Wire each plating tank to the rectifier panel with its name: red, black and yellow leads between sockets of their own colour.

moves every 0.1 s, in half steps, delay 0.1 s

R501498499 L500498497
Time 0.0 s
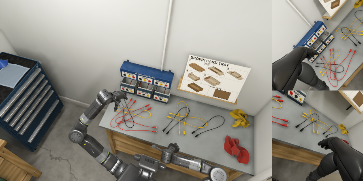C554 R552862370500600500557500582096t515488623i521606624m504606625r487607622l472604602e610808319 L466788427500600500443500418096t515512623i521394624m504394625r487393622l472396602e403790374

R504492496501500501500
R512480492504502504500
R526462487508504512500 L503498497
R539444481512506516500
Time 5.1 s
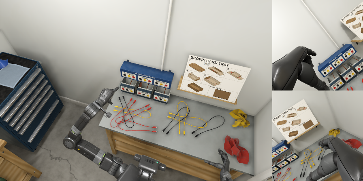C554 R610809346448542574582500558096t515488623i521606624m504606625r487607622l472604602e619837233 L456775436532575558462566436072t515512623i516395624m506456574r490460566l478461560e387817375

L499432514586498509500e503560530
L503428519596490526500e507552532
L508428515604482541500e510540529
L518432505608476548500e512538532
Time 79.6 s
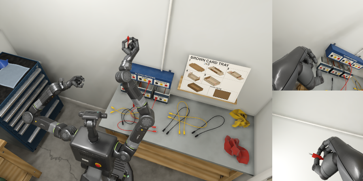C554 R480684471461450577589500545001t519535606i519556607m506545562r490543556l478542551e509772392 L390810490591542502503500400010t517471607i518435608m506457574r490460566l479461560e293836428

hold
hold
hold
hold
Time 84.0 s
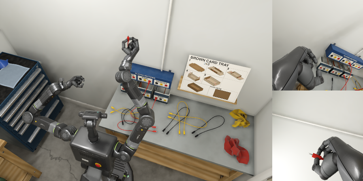C554 R480684471461450577589500545001t519535606i519556607m506545562r490543556l478542551e509772392 L390810490591542502503500400010t517471607i518435608m506457574r490460566l479461560e293836428

hold
hold
hold
hold
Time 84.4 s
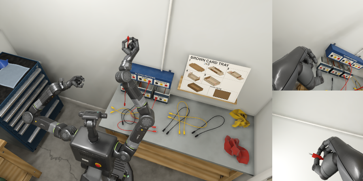C554 R480684471461450577589500545001t519535606i519556607m506545562r490543556l478542551e509772392 L390810490591542502503500400010t517471607i518435608m506457574r490460566l479461560e293836428

hold
hold
hold
hold
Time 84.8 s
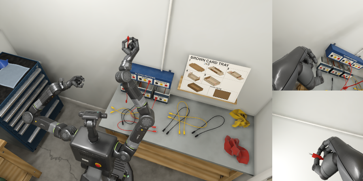C554 R480684471461450577589500545001t519535606i519556607m506545562r490543556l478542551e509772392 L390810490591542502503500400010t517471607i518435608m506457574r490460566l479461560e293836428

hold
hold
hold
hold
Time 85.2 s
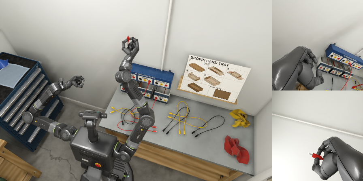C554 R480684471461450577589500545001t519535606i519556607m506545562r490543556l478542551e509772392 L390810490591542502503500400010t517471607i518435608m506457574r490460566l479461560e293836428

hold
hold
hold
hold
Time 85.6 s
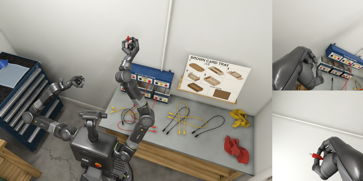C554 R480684471461450577589500545001t519535606i519556607m506545562r490543556l478542551e509772392 L390810490591542502503500400010t517471607i518435608m506457574r490460566l479461560e293836428

hold
hold
hold
hold
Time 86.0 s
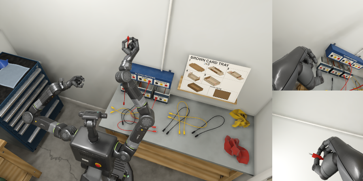C554 R480684471461450577589500545001t519535606i519556607m506545562r490543556l478542551e509772392 L390810490591542502503500400010t517471607i518435608m506457574r490460566l479461560e293836428

hold
hold
hold
hold
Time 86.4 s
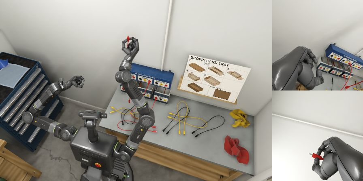C554 R480684471461450577589500545001t519535606i519556607m506545562r490543556l478542551e509772392 L390810490591542502503500400010t517471607i518435608m506457574r490460566l479461560e293836428

hold
hold
hold
hold
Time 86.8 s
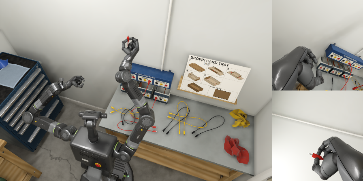C554 R480684471461450577589500545001t519535606i519556607m506545562r490543556l478542551e509772392 L390810490591542502503500400010t517471607i518435608m506457574r490460566l479461560e293836428

hold
hold
hold
hold
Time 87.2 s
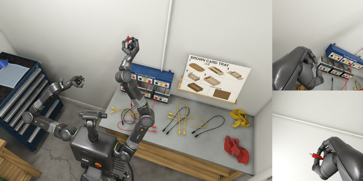C554 R480684471461450577589500545001t519535606i519556607m506545562r490543556l478542551e509772392 L390810490591542502503500400010t517471607i518435608m506457574r490460566l479461560e293836428

hold
hold
hold
hold
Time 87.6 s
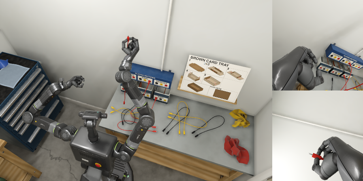C554 R480684471461450577589500545001t519535606i519556607m506545562r490543556l478542551e509772392 L390810490591542502503500400010t517471607i518435608m506457574r490460566l479461560e293836428

hold
hold
hold
hold
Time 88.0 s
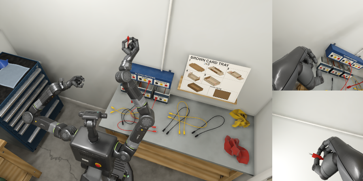C554 R480684471461450577589500545001t519535606i519556607m506545562r490543556l478542551e509772392 L390810490591542502503500400010t517471607i518435608m506457574r490460566l479461560e293836428

hold
hold
hold
hold
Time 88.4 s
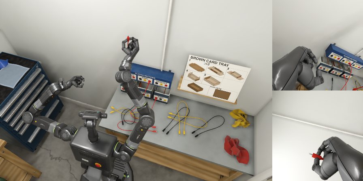C554 R480684471461450577589500545001t519535606i519556607m506545562r490543556l478542551e509772392 L390810490591542502503500400010t517471607i518435608m506457574r490460566l479461560e293836428

hold
hold
hold
hold
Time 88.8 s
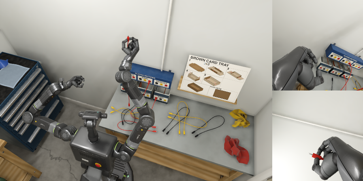C554 R480684471461450577589500545001t519535606i519556607m506545562r490543556l478542551e509772392 L390810490591542502503500400010t517471607i518435608m506457574r490460566l479461560e293836428

hold
hold
hold
hold
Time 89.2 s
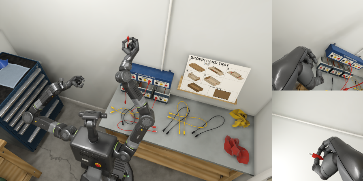C554 R480684471461450577589500545001t519535606i519556607m506545562r490543556l478542551e509772392 L390810490591542502503500400010t517471607i518435608m506457574r490460566l479461560e293836428

hold
hold
hold
hold
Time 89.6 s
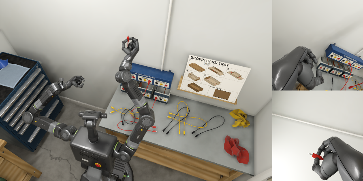C554 R480684471461450577589500545001t519535606i519556607m506545562r490543556l478542551e509772392 L390810490591542502503500400010t517471607i518435608m506457574r490460566l479461560e293836428

hold
hold
hold
hold
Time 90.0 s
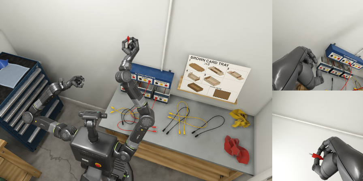C554 R480684471461450577589500545001t519535606i519556607m506545562r490543556l478542551e509772392 L390810490591542502503500400010t517471607i518435608m506457574r490460566l479461560e293836428

hold
hold
hold
hold
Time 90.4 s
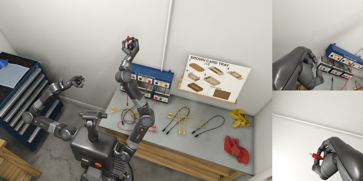C554 R480684471461450577589500545001t519535606i519556607m506545562r490543556l478542551e509772392 L390810490591542502503500400010t517471607i518435608m506457574r490460566l479461560e293836428

Rt504516491i503485490
hold
hold
hold
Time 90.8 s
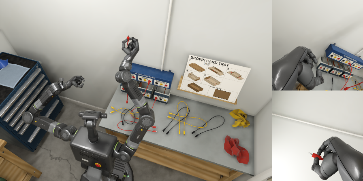C554 R480684471461450577589500545000t521535606i519556607m506545562r490543556l478542551e509772392 L390810490591542502503500400010t517471607i518435608m506457574r490460566l479461560e293836428

hold
hold
hold
Rt500516492
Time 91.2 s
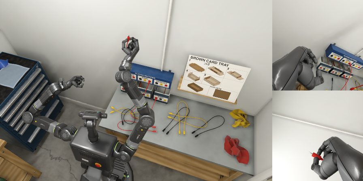C554 R480684471461450577589500545000t522535606i519556607m506545562r490543556l478542551e509772392 L390810490591542502503500400010t517471607i518435608m506457574r490460566l479461560e293836428

hold
hold
hold
hold
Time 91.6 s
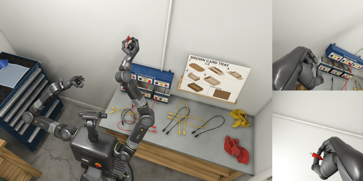C554 R480684471461450577589500545000t521536606i519557607m506545562r490543556l478542551e509772392 L390810490591542502503500400010t517471607i518435608m506457574r490460566l479461560e293836428

hold
hold
hold
hold
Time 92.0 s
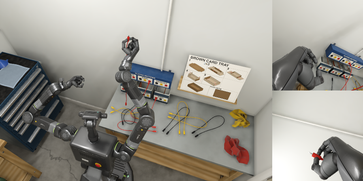C554 R480684471461450577589500545000t521536606i519557607m506545562r490543556l478542551e509772392 L390810490591542502503500400010t517471607i518435608m506457574r490460566l479461560e293836428

hold
hold
hold
hold
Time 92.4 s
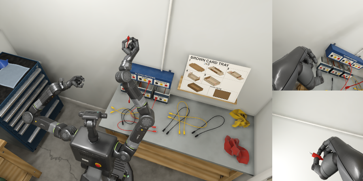C554 R480684471461450577589500545000t521536606i519557607m506545562r490543556l478542551e509772392 L390810490591542502503500400010t517471607i518435608m506457574r490460566l479461560e293836428

hold
hold
hold
hold
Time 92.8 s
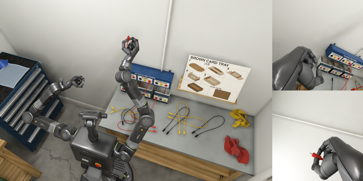C554 R480684471461450577589500545000t521536606i519557607m506545562r490543556l478542551e509772392 L390810490591542502503500400010t517471607i518435608m506457574r490460566l479461560e293836428

hold
hold
hold
hold
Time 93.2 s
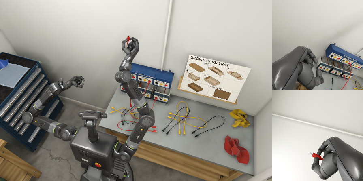C554 R480684471461450577589500545000t521536606i519557607m506545562r490543556l478542551e509772392 L390810490591542502503500400010t517471607i518435608m506457574r490460566l479461560e293836428

Rt500515492i504484489
hold
hold
hold
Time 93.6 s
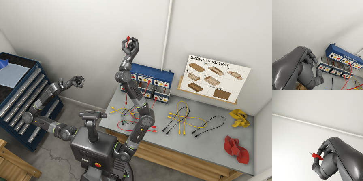C554 R480684471461450577589500545000t520535606i519556607m506545562r490543556l478542551e509772392 L390810490591542502503500400010t517471607i518435608m506457574r490460566l479461560e293836428

hold
hold
hold
hold
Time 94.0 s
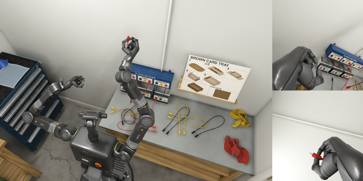C554 R480684471461450577589500545000t520535606i519556607m506545562r490543556l478542551e509772392 L390810490591542502503500400010t517471607i518435608m506457574r490460566l479461560e293836428

hold
hold
hold
hold
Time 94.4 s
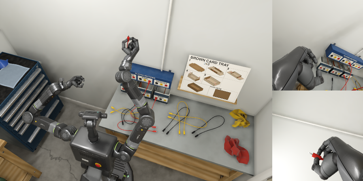C554 R480684471461450577589500545000t520535606i519556607m506545562r490543556l478542551e509772392 L390810490591542502503500400010t517471607i518435608m506457574r490460566l479461560e293836428

hold
hold
hold
hold
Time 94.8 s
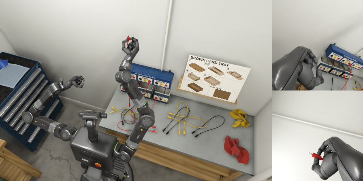C554 R480684471461450577589500545000t520535606i519556607m506545562r490543556l478542551e509772392 L390810490591542502503500400010t517471607i518435608m506457574r490460566l479461560e293836428

hold
hold
hold
hold
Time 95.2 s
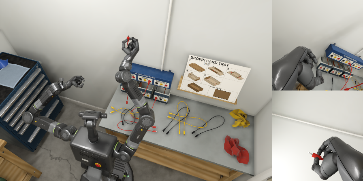C554 R480684471461450577589500545000t520535606i519556607m506545562r490543556l478542551e509772392 L390810490591542502503500400010t517471607i518435608m506457574r490460566l479461560e293836428

hold
hold
hold
hold
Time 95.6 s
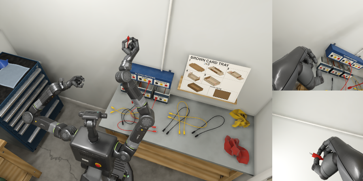C554 R480684471461450577589500545000t520535606i519556607m506545562r490543556l478542551e509772392 L390810490591542502503500400010t517471607i518435608m506457574r490460566l479461560e293836428

hold
Rt500515492
hold
hold
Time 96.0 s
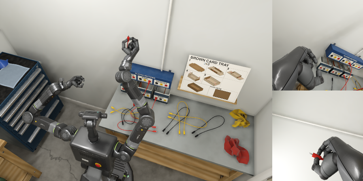C554 R480684471461450577589500545000t520535606i519556607m506545562r490543556l478542551e509772392 L390810490591542502503500400010t517471607i518435608m506457574r490460566l479461560e293836428

hold
hold
hold
hold
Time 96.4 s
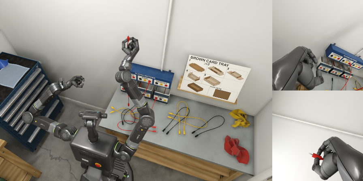C554 R480684471461450577589500545000t519535606i519556607m506545562r490543556l478542551e509772392 L390810490591542502503500400010t517471607i518435608m506457574r490460566l479461560e293836428

hold
hold
hold
hold
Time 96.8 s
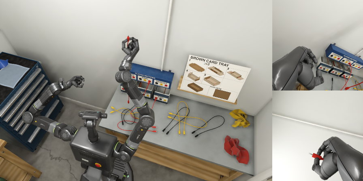C554 R480684471461450577589500545000t519535606i519556607m506545562r490543556l478542551e509772392 L390810490591542502503500400010t517471607i518435608m506457574r490460566l479461560e293836428

hold
hold
hold
hold
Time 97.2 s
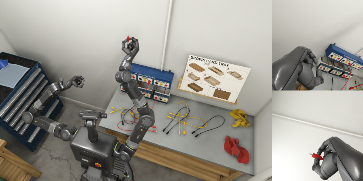C554 R480684471461450577589500545000t519535606i519556607m506545562r490543556l478542551e509772392 L390810490591542502503500400010t517471607i518435608m506457574r490460566l479461560e293836428

hold
hold
hold
hold
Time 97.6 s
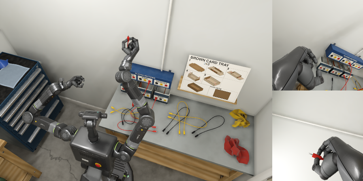C554 R480684471461450577589500545000t519535606i519556607m506545562r490543556l478542551e509772392 L390810490591542502503500400010t517471607i518435608m506457574r490460566l479461560e293836428

hold
hold
hold
hold
